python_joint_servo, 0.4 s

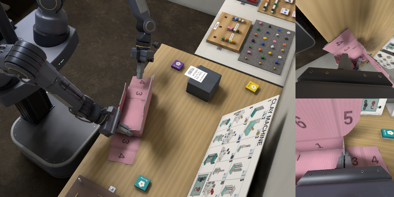R joints -14 68 -7 99 1 -34 -17, 606 -29 808, 73 28 -62, 36 -93 0, 2. L joints 32 47 9 101 37 32 8, 492 216 835, 26 -63 -73, 86 -18 47, 0. Torso joints 542. Base. Camera 979 -473 1896, -31 47 -83, 84 54 0
right.servo_j([-0.237, 1.184, -0.125, 1.732, 0.013, -0.593, -0.294])
right.gripper.move(0.002)
left.servo_j([0.558, 0.827, 0.153, 1.767, 0.644, 0.557, 0.145])
left.gripper.move(0.000)
torso.move(0.542)
base.move(0.000, 0.000, 0.000)

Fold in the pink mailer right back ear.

right.servo_j([-0.236, 1.184, -0.124, 1.731, 0.011, -0.595, -0.294])
right.gripper.move(0.000)
left.servo_j([0.624, 0.763, 0.260, 1.967, 0.603, 0.291, -0.113])
